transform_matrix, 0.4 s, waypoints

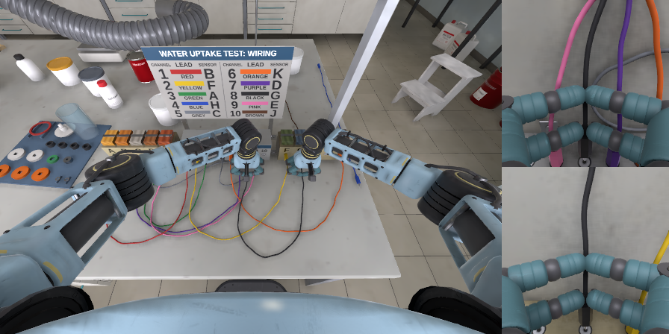R 518 -185 21, 9 0 -100, -1 100 0, 0, tips 19 -6 108, 19 7 108, -19 8 108, -19 -9 107. L 517 13 23, 9 0 -100, 0 100 0, 0, tips 19 6 110, 19 -7 109, -19 -9 108, -19 9 108. Base. Head 0 56. Camera 126 -1 644, 55 0 -83, 0 -100 0
right matrix: -0.996 -0.011 0.086 0.518 -0.012 1.000 -0.001 -0.185 -0.086 -0.002 -0.996 0.021; gripper: 0.000; thumb: 0.019 -0.006 0.108; index: 0.019 0.007 0.108; middle: -0.019 0.008 0.108; ring: -0.019 -0.009 0.107
left matrix: -0.996 0.003 0.086 0.517 0.003 1.000 -0.001 0.013 -0.086 -0.001 -0.996 0.023; gripper: 0.000; thumb: 0.019 0.006 0.110; index: 0.019 -0.007 0.109; middle: -0.019 -0.009 0.108; ring: -0.019 0.009 0.108
base: 0.000 0.000 0.000
head: 0.001 0.981

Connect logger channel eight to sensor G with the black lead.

right matrix: -0.996 -0.012 0.088 0.529 -0.012 1.000 -0.001 -0.184 -0.088 -0.002 -0.996 0.023; thumb: 0.019 -0.002 0.105; index: 0.019 0.000 0.103; middle: -0.019 0.002 0.103; ring: -0.019 -0.002 0.103
left matrix: -0.996 0.002 0.087 0.529 0.002 1.000 -0.001 0.013 -0.087 0.000 -0.996 0.023; thumb: 0.019 0.003 0.108; index: 0.019 -0.003 0.107; middle: -0.019 -0.007 0.107; ring: -0.019 0.006 0.107
head: 0.003 0.979
